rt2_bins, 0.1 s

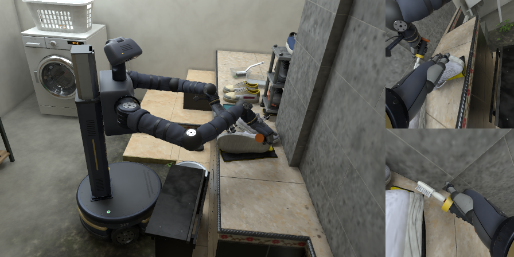R 693 -420 776, 8 -18 -98, 79 -58 17, 0, tips 66 96 78, 21 45 89, 5 40 84, -11 39 79, -29 45 71. L 541 -203 754, 5 -17 -98, -25 95 -17, 31, tips 55 -104 75, 27 -146 93, 3 -153 101, -18 -141 102, -40 -123 85. Base. Camera -10 -1408 1564, 27 81 -53, 96 -28 6

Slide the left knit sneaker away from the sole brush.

0 128 128 128 128 128 128 255 128 128 128 128 128 128 128 128 128 128 128 128 128 128 128 128 128 128 128 128 128 211 128 128 128 128 130 130 128 128 128 128 128 128 128 128 128 128 128 128
